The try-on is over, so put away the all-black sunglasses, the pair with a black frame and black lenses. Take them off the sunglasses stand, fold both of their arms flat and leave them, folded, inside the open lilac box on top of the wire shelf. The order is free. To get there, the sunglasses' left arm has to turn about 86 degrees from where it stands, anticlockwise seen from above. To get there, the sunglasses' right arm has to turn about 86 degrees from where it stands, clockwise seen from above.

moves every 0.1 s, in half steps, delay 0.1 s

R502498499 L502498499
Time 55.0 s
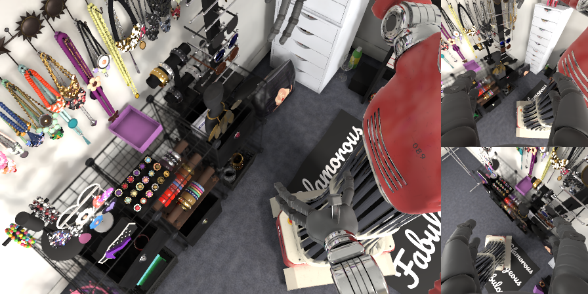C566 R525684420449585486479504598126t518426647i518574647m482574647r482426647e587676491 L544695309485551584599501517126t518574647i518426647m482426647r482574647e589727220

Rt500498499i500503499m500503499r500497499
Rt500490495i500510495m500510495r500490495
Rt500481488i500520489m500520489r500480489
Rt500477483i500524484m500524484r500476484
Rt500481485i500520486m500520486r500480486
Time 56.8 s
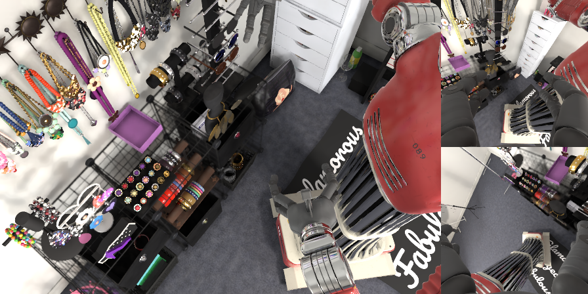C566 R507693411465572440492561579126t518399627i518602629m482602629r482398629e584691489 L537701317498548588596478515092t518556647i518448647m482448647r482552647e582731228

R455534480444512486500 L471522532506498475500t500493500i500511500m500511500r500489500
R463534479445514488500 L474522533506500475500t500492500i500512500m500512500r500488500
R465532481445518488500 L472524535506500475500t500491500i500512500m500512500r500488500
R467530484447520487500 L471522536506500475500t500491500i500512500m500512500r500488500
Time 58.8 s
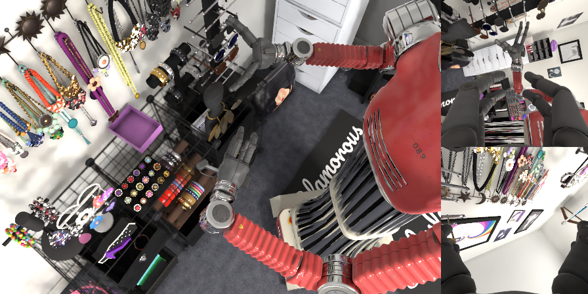C566 R498730431403477496495540408126t518399627i518602629m482602629r482398629e636754438 L505730359529511595526404503031t518524647i518477647m482477647r482523647e561738269

R520542567462546495500e519508465 L479518531504498477500
R515544571464546496500e503514456 L482516528501498480500
R511544572466546493500e491520457 L484516525502496482500
R510542569468546493500e479520461 L487514524503496484500
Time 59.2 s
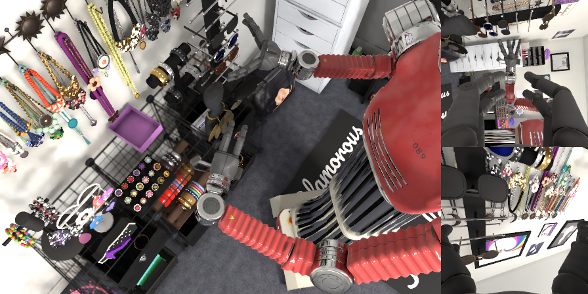C566 R501738446406483530467517407126t518399627i518602629m482602629r482398629e638757429 L501733364529505596512401501031t518524647i518477647m482477647r482523647e559737276

R507536559473540491500e472520470 L490512520502498487500
R505526549478532491500e470516475 L492508518500498489500
R503518537483524493500e474512482 L492506513501498491500
R502508523488516496500e481508490 L496502508500500494500
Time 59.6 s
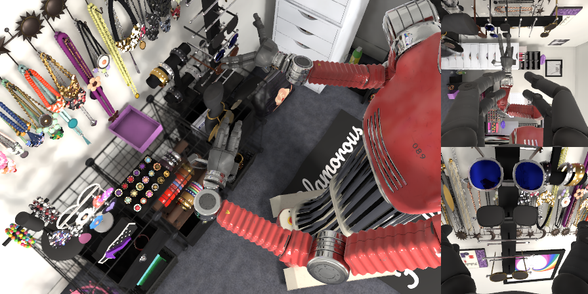C566 R503747458417497556444502417126t518399627i518602629m482602629r482398629e632760424 L499736369527501596502400500031t518524647i518477647m482477647r482523647e558737281

R503502509e492504496
Re497502499
R502496499
hold
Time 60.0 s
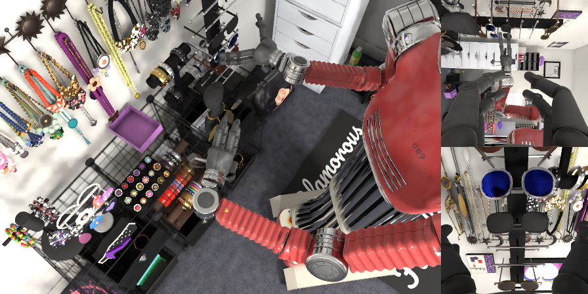C566 R503748461420500560440500420126t518399627i518602629m482602629r482398629e631761424 L499736369528500596500400500031t518524647i518477647m482477647r482523647e558737281

hold
R500496500
R500494500 L502496499
hold
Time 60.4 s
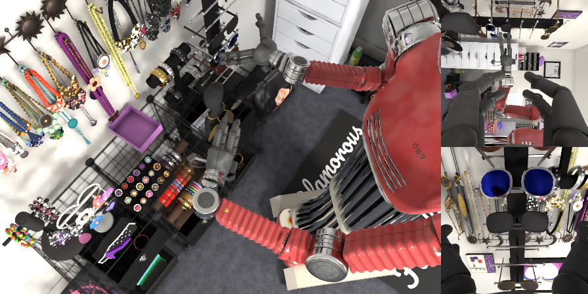C566 R503747461420500560440500420126t518399627i518602629m482602629r482398629e631761424 L499736369527500596500400500031t518524647i518477647m482477647r482523647e558737281

R503496501
hold
hold
R487496505t500503502i500498501m500498501r500502501 Lt500498500i500502500m500502500r500498500
